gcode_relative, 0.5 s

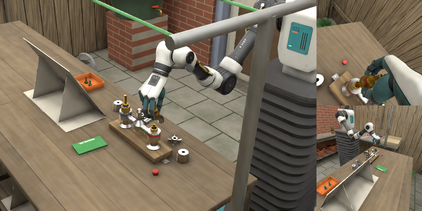R 586 -241 177, 0 0 -100, 98 21 0, 28, tips 15 25 124, 25 68 125, 6 68 125, -10 43 56, -22 42 51. Base. Camera 1464 645 949, -61 -60 -51, -71 70 2

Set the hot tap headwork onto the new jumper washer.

G91 G1 X1.4 Y0.3 Z-30.4 A0.0 B0.0 C0.0 S13.6
M100 (thumb) 0.0 0.0 0.1
